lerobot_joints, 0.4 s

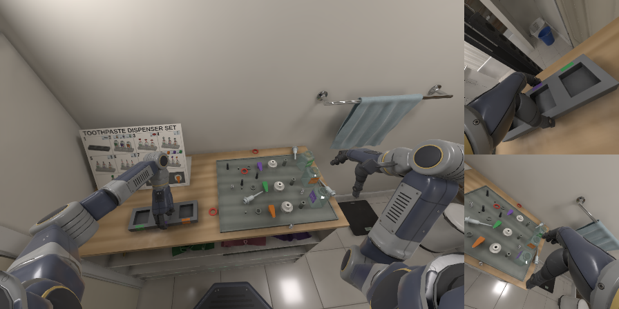R joints 50 34 -13 117 35 -115 -17, 412 -360 289, 0 0 -100, 100 9 0, 96, tips 15 -12 123, 21 106 124, 4 106 125, -13 107 122, -28 104 102. L joints 37 56 -86 52 76 -106 -155, 423 268 31, -1 0 -100, 99 12 -1, 82, tips 15 0 125, 24 -98 126, 6 -97 125, -10 -43 56, -22 -42 51. Torso joints 668. Base. Head -2 47. Camera 115 -2 729, 67 -2 -74, -3 -100 0
{"right_j1.pos": 50.4, "right_j2.pos": 33.9, "right_j3.pos": -13.4, "right_j4.pos": 117.2, "right_j5.pos": 35.1, "right_j6.pos": -115.2, "right_j7.pos": -17.0, "right_grip.pos": 100, "right_thumb_x.pos": 15.0, "right_thumb_y.pos": -12.0, "right_thumb_z.pos": 123.1, "right_index_x.pos": 21.1, "right_index_y.pos": 105.7, "right_index_z.pos": 124.2, "right_middle_x.pos": 4.0, "right_middle_y.pos": 106.2, "right_middle_z.pos": 125.3, "right_ring_x.pos": -12.5, "right_ring_y.pos": 106.7, "right_ring_z.pos": 121.6, "right_little_x.pos": -28.1, "right_little_y.pos": 104.4, "right_little_z.pos": 102.2, "left_j1.pos": 36.7, "left_j2.pos": 56.0, "left_j3.pos": -86.0, "left_j4.pos": 51.6, "left_j5.pos": 75.8, "left_j6.pos": -106.3, "left_j7.pos": -155.2, "left_grip.pos": 86, "left_thumb_x.pos": 14.7, "left_thumb_y.pos": 0.1, "left_thumb_z.pos": 125.1, "left_index_x.pos": 24.0, "left_index_y.pos": -97.8, "left_index_z.pos": 126.0, "left_middle_x.pos": 6.3, "left_middle_y.pos": -96.9, "left_middle_z.pos": 125.4, "left_ring_x.pos": -9.8, "left_ring_y.pos": -42.9, "left_ring_z.pos": 55.6, "left_little_x.pos": -21.7, "left_little_y.pos": -41.7, "left_little_z.pos": 50.9, "t1.pos": 668.4, "forward.pos": 0.0, "left.pos": 0.0, "turn_left.pos": 0.0, "pan.pos": -1.8, "tilt.pos": 47.4}

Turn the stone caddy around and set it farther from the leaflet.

{"right_j1.pos": 50.5, "right_j2.pos": 34.1, "right_j3.pos": -13.4, "right_j4.pos": 117.2, "right_j5.pos": 35.3, "right_j6.pos": -115.4, "right_j7.pos": -16.9, "right_grip.pos": 100, "right_thumb_x.pos": 14.9, "right_thumb_y.pos": -11.9, "right_thumb_z.pos": 123.1, "right_index_x.pos": 21.1, "right_index_y.pos": 105.6, "right_index_z.pos": 124.3, "right_middle_x.pos": 3.9, "right_middle_y.pos": 106.2, "right_middle_z.pos": 125.3, "right_ring_x.pos": -12.6, "right_ring_y.pos": 106.7, "right_ring_z.pos": 121.6, "right_little_x.pos": -28.2, "right_little_y.pos": 104.3, "right_little_z.pos": 102.2, "left_j1.pos": 35.2, "left_j2.pos": 56.7, "left_j3.pos": -86.7, "left_j4.pos": 49.2, "left_j5.pos": 75.4, "left_j6.pos": -105.3, "left_j7.pos": -158.1, "left_grip.pos": 71, "left_thumb_x.pos": 16.3, "left_thumb_y.pos": -41.8, "left_thumb_z.pos": 121.1, "left_index_x.pos": 23.4, "left_index_y.pos": -81.0, "left_index_z.pos": 127.9, "left_middle_x.pos": 5.9, "left_middle_y.pos": -75.8, "left_middle_z.pos": 123.3, "left_ring_x.pos": -9.9, "left_ring_y.pos": -42.3, "left_ring_z.pos": 55.8, "left_little_x.pos": -21.1, "left_little_y.pos": -41.2, "left_little_z.pos": 51.3, "t1.pos": 667.7, "forward.pos": 0.1, "left.pos": 0.0, "turn_left.pos": 0.0, "pan.pos": -1.8, "tilt.pos": 47.4}
